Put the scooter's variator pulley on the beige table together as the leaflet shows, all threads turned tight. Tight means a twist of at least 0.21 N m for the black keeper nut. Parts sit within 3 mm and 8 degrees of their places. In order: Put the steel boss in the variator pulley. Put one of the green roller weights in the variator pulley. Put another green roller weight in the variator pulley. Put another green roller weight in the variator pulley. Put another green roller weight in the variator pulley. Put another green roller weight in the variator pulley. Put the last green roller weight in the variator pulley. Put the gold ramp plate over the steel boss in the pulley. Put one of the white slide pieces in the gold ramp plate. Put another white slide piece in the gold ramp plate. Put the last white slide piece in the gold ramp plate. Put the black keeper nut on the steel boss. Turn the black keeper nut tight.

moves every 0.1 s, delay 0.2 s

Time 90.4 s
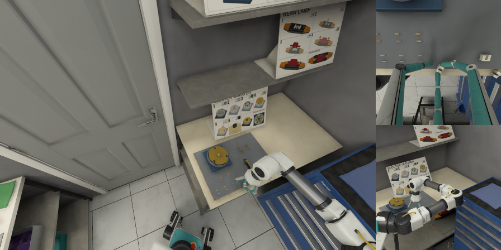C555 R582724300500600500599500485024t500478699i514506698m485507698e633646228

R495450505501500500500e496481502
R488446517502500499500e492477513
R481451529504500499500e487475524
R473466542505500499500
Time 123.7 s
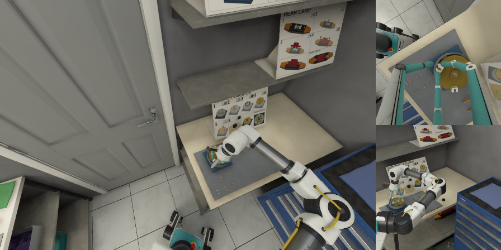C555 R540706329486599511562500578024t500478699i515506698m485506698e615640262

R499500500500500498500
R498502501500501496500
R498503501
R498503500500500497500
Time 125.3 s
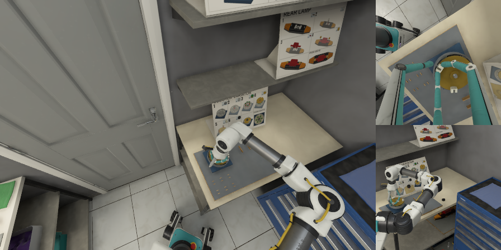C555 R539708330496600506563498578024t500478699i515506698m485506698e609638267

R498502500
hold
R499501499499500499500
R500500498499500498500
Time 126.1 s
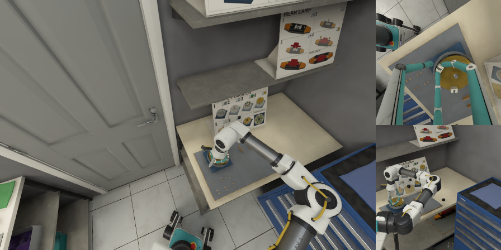C555 R540709330500600503563498578024t500478699i515507699m486506698e607638269

R497501502
hold
hold
R499501500
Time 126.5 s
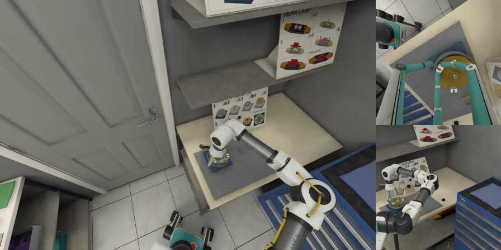C555 R540709330504600500563498578023t500478699i514506698m485506698e604637272

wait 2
R500498499501500501500
R500496499502500503500
R500495498504500505500
R500496497506500507500
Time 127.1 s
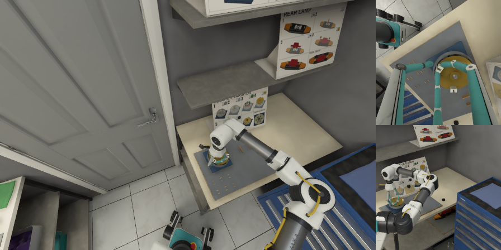C555 R540709330503600500563498578023t500478699i514506698m485506698e605637272

R500497497505500506500
hold
hold
hold
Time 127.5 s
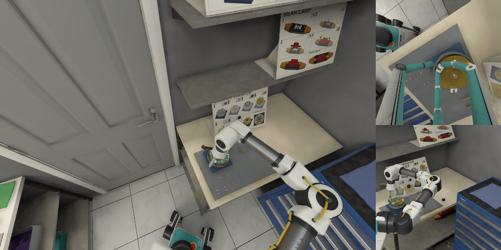C555 R540708330497600506563498578024t500478699i515506698m485506698e609638268

hold
R497500500498499499500
R497501501496498497500
R497502501
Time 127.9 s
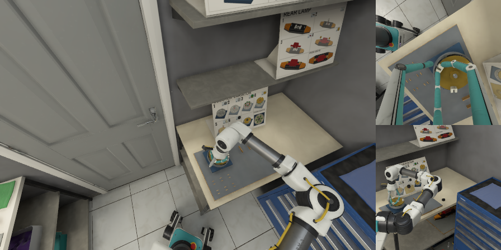C555 R539708330496600505563498578024t500478699i515506698m485506698e609638268

R498502500
R499501499499500499500
R500501498499500498500
R499501499498500497500
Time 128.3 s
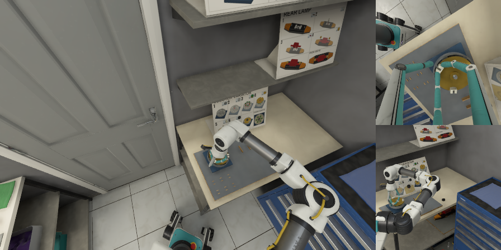C555 R539709330499600502561499579024t500478699i514507698m485506698e607638270

R498501500497500496500
R497501501496500495500
R497502502496500495500
R498502502497500496500
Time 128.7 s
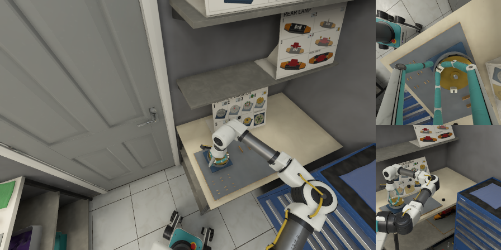C555 R540709330502600499561499579024t500478699i514507698m485506698e605637272

hold
R499501501
hold
hold
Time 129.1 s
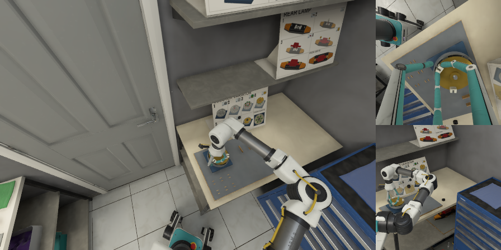C555 R540709331505600497561499579023t500478699i514506698m484506698e602637274

Ri504502500m496503500
Ri503502499m496502499
Ri503502499m497502499
Ri505503500m496503500
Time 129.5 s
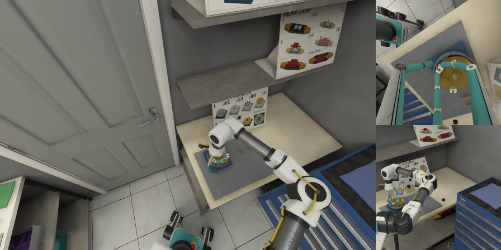C555 R540710331505600497561499579027t500478699i516507698m482507698e602637274

Ri505504502m498504502
Ri503503502
Ri501502502
Ri500503502
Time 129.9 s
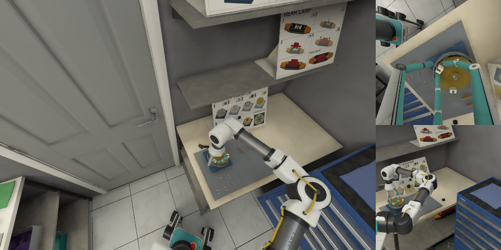C555 R540710331505600497561499579034t500478699i520510698m479511699e602637274

Ri501504502
Ri502505501
Ri503506501
Ri504506501
Ri505504501
Ri506502501
Ri506499501
